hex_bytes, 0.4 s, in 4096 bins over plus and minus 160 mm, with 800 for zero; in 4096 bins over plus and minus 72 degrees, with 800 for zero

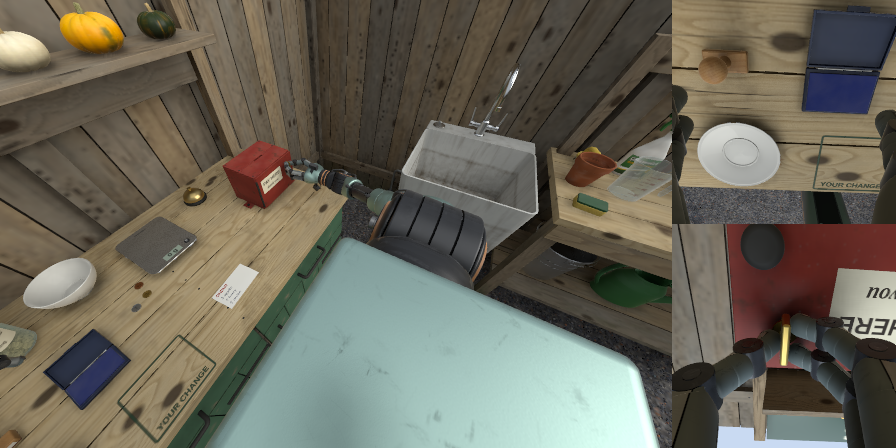R -181 535 738, -88 0 48, -47 11 -87, 3, tips 0 -10 145, 12 12 147, -12 9 147. L -643 490 2, 0 100 0, 48 0 88, 126, tips 0 75 145, 12 -74 147, -12 -74 147. Camera 654, 0 77 63, 100 0 0

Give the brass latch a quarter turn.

8247EC6AA8758A0824C2E80074880A8008C77FA8008E27FF8008017FF800800800000800800800800800800800800800
